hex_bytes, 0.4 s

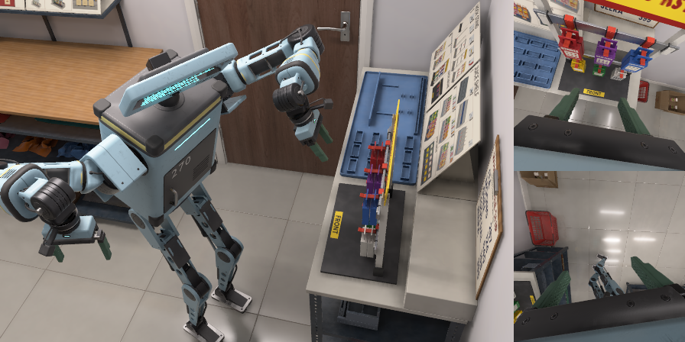R -528 1013 772, -1 100 0, -100 -1 1, 110. L 102 1087 1173, 48 87 -14, -27 0 -96, 70. Base. Camera 1448, -7 70 71, 100 10 0

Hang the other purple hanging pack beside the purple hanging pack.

done
